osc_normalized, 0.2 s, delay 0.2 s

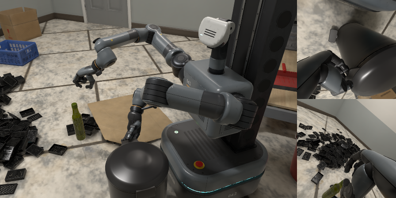R 561 -372 468, 16 -11 -98, 82 -53 19, 5, tips 17 31 108, 25 62 109, 6 44 75, -13 40 67. L 422 -35 359, 63 77 -1, -1 2 100, 11, tips 17 -33 123, 25 -61 124, 6 -61 125, -14 -60 121. Camera 602 721 1075, -28 -79 -55, -94 34 0

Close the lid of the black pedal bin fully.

[0.000, 0.000, 0.000, 0.000, 0.000, 0.000, 0.89, 0.000, 0.000, 0.000, 0.000, 0.000, 0.000, 0.000, 0.000, 0.000, 0.000, 0.000, 0.000, 0.001, 0.000, -0.015, 0.020, -0.012, 0.000, 0.80, 0.000, 0.000, 0.000, 0.000, 0.000, 0.000, 0.000, 0.000, 0.000, 0.000, 0.000, 0.000]
